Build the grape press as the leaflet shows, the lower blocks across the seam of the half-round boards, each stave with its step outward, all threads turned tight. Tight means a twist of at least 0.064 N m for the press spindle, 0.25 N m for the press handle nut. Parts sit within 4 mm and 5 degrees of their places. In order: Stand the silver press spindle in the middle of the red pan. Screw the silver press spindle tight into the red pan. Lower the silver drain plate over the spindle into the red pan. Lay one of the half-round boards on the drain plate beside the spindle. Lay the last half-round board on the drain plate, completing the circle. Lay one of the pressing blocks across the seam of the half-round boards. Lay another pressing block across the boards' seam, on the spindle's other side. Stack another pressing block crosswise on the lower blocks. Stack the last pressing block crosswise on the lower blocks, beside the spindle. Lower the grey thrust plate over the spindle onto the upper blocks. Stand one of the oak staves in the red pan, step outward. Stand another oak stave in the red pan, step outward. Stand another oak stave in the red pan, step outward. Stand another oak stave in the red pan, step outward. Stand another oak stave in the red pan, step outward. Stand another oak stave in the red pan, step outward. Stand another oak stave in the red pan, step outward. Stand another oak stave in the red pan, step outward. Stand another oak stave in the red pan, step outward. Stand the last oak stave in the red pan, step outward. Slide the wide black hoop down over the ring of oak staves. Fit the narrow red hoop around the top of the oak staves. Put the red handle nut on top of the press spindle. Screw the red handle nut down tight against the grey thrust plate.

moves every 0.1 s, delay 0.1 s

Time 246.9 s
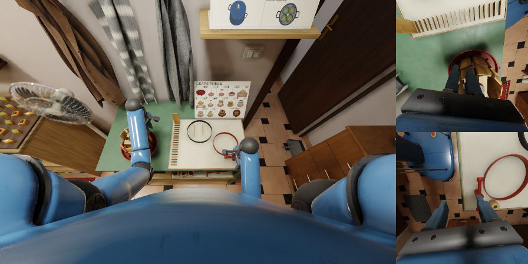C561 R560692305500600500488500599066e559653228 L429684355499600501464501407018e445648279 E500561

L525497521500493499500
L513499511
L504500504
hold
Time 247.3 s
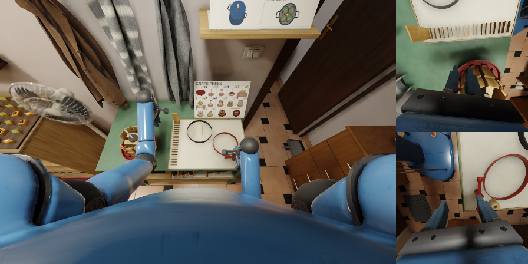C561 R560692305500600500488500599066e559653228 L440683365500600500474500403018e447644288 E500561

hold
hold
hold
R501499500
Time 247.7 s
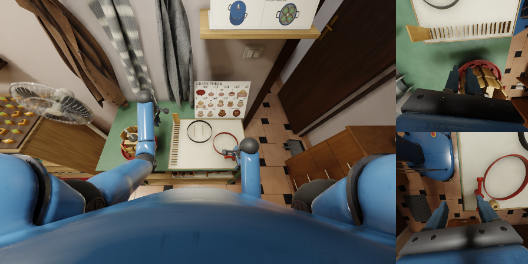C561 R560692305500600500488500599066e559653228 L441683365500600500474500403018e448644288 E500561

R501499500
hold
hold
R501501500 L500500500
R501506500e500506500 L500505500e500506500
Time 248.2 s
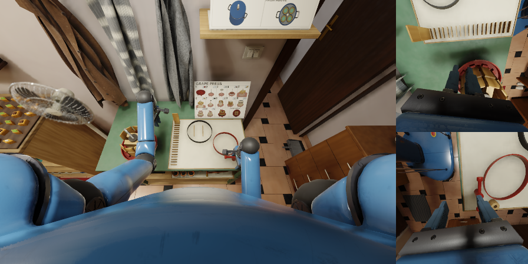C561 R560692306500600500488500599066e559653228 L440683365500600500474500403018e448644288 E500561

R500513500e500514500 L500513500e500514500
R500520499e500519499 L500520500e500520500
R500525500e500520498 L500525500e500521499
R500524500e500520499 L500524500e500521499
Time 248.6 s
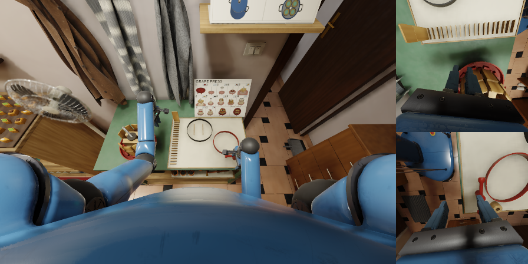C561 R561692305500600500488500599066e559653228 L440683365500600500474500403018e447644288 E500561

R500520500e500520500 L500521500e500520500
R500520500e500520500 L500520500e500520500
R500520500e500520500 L500519499e500520500
R500518500e500520500 L500518499e500520500
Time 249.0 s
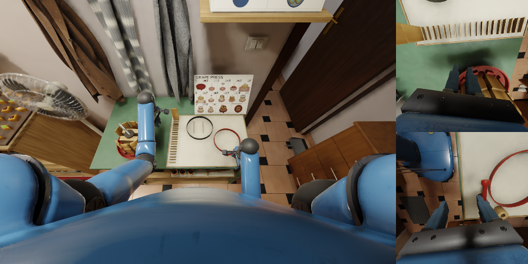C561 R561693305500600500488500599066e559652228 L440685365500600500474500403018e448643288 E500561

R500513500e500520501 L500514500e500519501
R500506500e500513502 Le500512502
hold
hold
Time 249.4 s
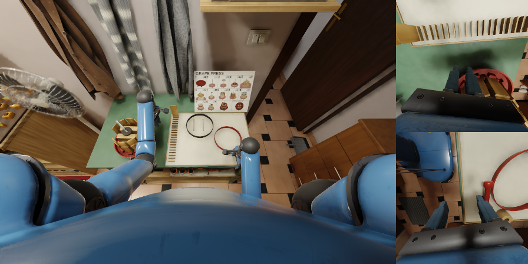C561 R561691305500600500488500599066e559653228 L440682365500600500474500403018e448644288 E500561

hold
hold
L505498508500498499500
L511494517500496497508
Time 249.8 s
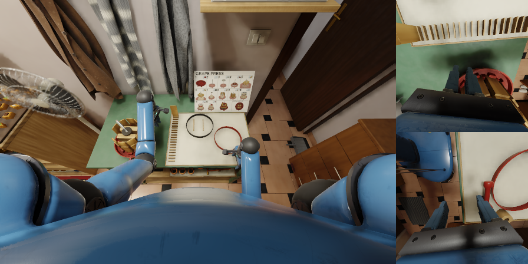C561 R561691306500600500488500599066e559653228 L441683366500600500475500403018e447644288 E500561

L517489528500494495500
L522486537500492494500
L526484543500491493500
L527483544499490493500
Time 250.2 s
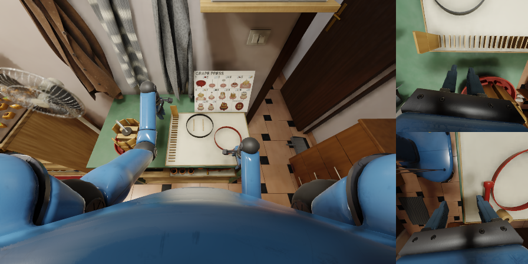C561 R561692305500600500488500599066e559653228 L449678380508600500485501401026e448637299 E500561

L527485542499491492500
L525488537500492493500
L519494527500494495500
L512500517500496496500
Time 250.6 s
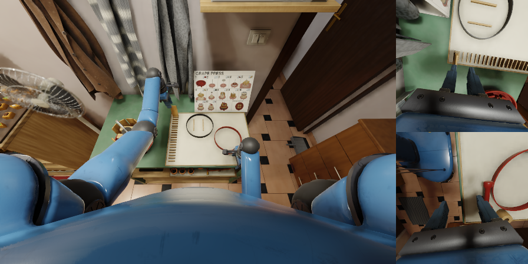C561 R561692305500600500488500599066e559653228 L460672397518598500498500400026e450622316 E500561

L506501508
L501500502
hold
hold
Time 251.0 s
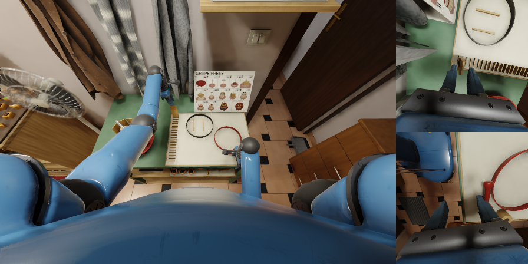C561 R561692305500600500488500599066e559653228 L463672400521598500501500400026e451616320 E500561

L499511500
L499521500
L499524500
L500520500
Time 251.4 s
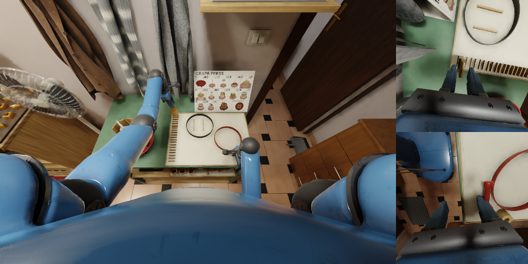C561 R561692305500600500488500599066e559653228 L462678400521598500501500400026e451616320 E500561

L500512499
hold
hold
L500499500
